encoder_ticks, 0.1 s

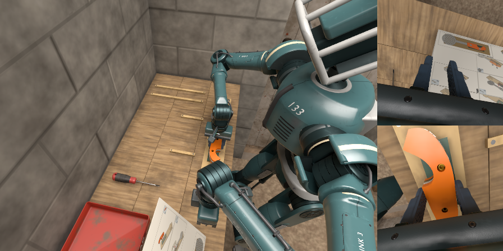R joints 63 41 -96 129 -122 84 12, 285 -116 52, 1 1 -100, 98 -21 0, 47. L joints 118 68 -114 128 99 -85 49, 350 270 241, 1 0 -100, 15 99 0, 26. Torso joints 438. Base. Camera 399 502 878, 1 -66 -75, -100 -3 1
2760,2514,954,3512,663,3004,2188,47,3396,2826,747,3507,3171,1077,2602,26,438,0,0,2048

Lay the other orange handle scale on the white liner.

2757,2518,955,3509,666,2999,2188,36,3396,2825,747,3506,3172,1077,2603,26,438,0,0,2048
